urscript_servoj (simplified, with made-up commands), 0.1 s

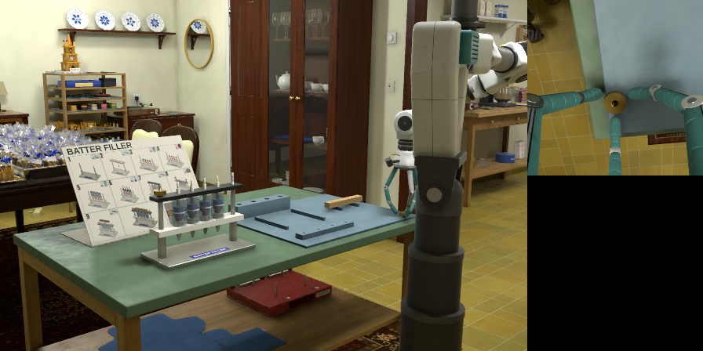R joints 92 114 -124 105 -100 59 -126, 192 -567 28, 0 0 -100, 51 -86 0, 39, tips 0 -26 199, 22 13 199, -23 13 199. Torso joints 461. Base. Camera -200 1322 507, 42 -89 -19, -90 -43 0
servoj([1.6030, 1.9971, -2.1570, 1.8370, -1.7515, 1.0339, -2.2064])
rq_move(198)
set_thumb([0.000, -0.026, 0.199])
set_index([0.022, 0.013, 0.199])
set_middle([-0.023, 0.013, 0.199])
set_torso([0.461])
set_base([0.000, 0.000, 0.0000])

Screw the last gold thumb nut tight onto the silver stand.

servoj([1.6024, 1.9891, -2.1736, 1.8277, -1.7532, 1.0144, -2.2044])
rq_move(197)
set_middle([-0.023, 0.014, 0.199])
set_base([0.000, 0.000, -0.0001])
